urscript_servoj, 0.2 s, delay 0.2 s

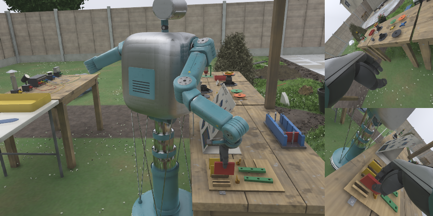R joints -62 8 79 66 96 -101 -137, -220 -494 98, 0 0 -100, 82 57 0, 6, tips 15 35 124, 21 55 125, 5 55 126. L joints -47 53 62 131 71 -71 7, 302 479 269, -1 1 -100, -100 0 1, 24, tips 15 -27 124, 21 -66 125, 4 -66 125. Torso joints 369. Base. Camera -1071 -901 655, 72 61 -32, 63 -77 -4
servoj([-1.0760, 0.1377, 1.3797, 1.1500, 1.6821, -1.7672, -2.3875]) # right
rq_move(240) # right
set_thumb([0.015, 0.035, 0.124]) # right
set_index([0.021, 0.055, 0.125]) # right
set_middle([0.005, 0.055, 0.126]) # right
servoj([-0.8245, 0.9171, 1.0840, 2.2790, 1.2337, -1.2323, 0.1179]) # left
rq_move(190) # left
set_thumb([0.015, -0.027, 0.124]) # left
set_index([0.021, -0.066, 0.125]) # left
set_middle([0.004, -0.066, 0.125]) # left
set_torso([0.369])
set_base([0.000, 0.000, 0.0000])

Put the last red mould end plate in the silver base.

servoj([-1.0622, 0.1746, 1.4016, 1.4309, 1.7273, -1.7458, -2.0620]) # right
rq_move(255) # right
set_thumb([0.016, 0.045, 0.120]) # right
set_index([0.020, 0.050, 0.123]) # right
set_middle([0.004, 0.051, 0.124]) # right
set_base([0.000, 0.000, -0.0001])
